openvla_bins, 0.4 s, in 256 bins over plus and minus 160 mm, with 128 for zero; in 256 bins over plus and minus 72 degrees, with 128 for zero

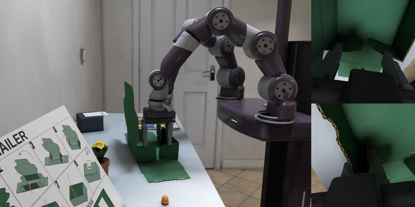R 32 148 1231, -2 98 19, -100 0 -9, 26. L 5 136 1031, -2 98 20, 97 -3 23, 79. Base. Camera 413, 1 -98 -19

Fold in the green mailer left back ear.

121 75 125 128 138 130 153 128 128 128 128 128 128 216 128 128 128
